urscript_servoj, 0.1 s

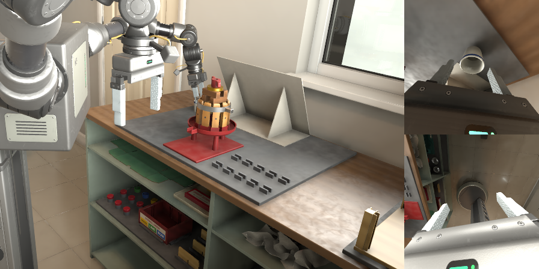R joints 160 52 -113 141 -80 52 -150, 300 -320 328, 0 0 -100, -57 -82 0, 110. L joints 108 64 -121 69 -64 17 75, 553 607 77, 24 -10 -97, 39 92 0, 78. Torso joints 681. Base. Camera 319 -1095 598, 14 92 -38, 99 -12 8
servoj([2.7957, 0.9020, -1.9713, 2.4599, -1.3877, 0.9141, -2.6146]) # right
rq_move(0) # right
servoj([1.8851, 1.1241, -2.1133, 1.2118, -1.1195, 0.2909, 1.3085]) # left
rq_move(73) # left
set_torso([0.681])
set_base([0.000, 0.000, 0.0000])

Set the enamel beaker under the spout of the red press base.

servoj([2.7965, 0.9020, -1.9705, 2.4612, -1.3868, 0.9151, -2.6128]) # right
servoj([1.8260, 1.1346, -2.1002, 1.2152, -1.0604, 0.2833, 1.3140]) # left
set_base([0.000, 0.000, 0.0002])
